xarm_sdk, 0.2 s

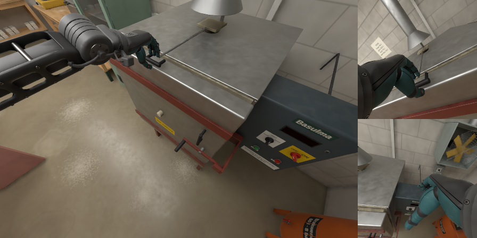R 274 -354 1700, 31 14 -94, 37 -93 -2, 96, tips 15 -12 123, 21 106 124, 4 106 125, -13 107 122. L 668 -10 1460, 32 -28 -91, -68 59 -42, 38, tips 15 -20 125, 21 -73 126, 4 -74 125, -12 -74 122. Base. Camera 227 -15 1721, 52 -11 -85, -21 -98 0
right.set_servo_cartesian([274.1, -354.1, 1699.6, -179.0, -20.0, 21.7])
right.set_gripper_position(850)
right.move_thumb(14.9, -12.0, 123.1)
right.move_index(21.1, 105.6, 124.2)
right.move_middle(3.9, 106.3, 125.3)
right.move_ring(-12.6, 106.7, 121.6)
left.set_servo_cartesian([667.9, -10.1, 1459.5, -154.9, 0.1, -130.9])
left.set_gripper_position(339)
left.move_thumb(15.1, -20.1, 124.6)
left.move_index(20.8, -73.2, 125.6)
left.move_middle(4.3, -73.5, 125.4)
left.move_ring(-12.2, -73.5, 121.5)
base.move(0.0, 0.0, 0.0)

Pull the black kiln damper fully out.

left.set_servo_cartesian([674.4, -13.6, 1444.5, -154.8, 0.1, -130.9])
left.set_gripper_position(304)
left.move_thumb(15.1, -21.1, 124.6)
left.move_index(20.8, -72.2, 125.6)
left.move_middle(4.3, -72.5, 125.4)
left.move_ring(-12.2, -72.7, 121.6)
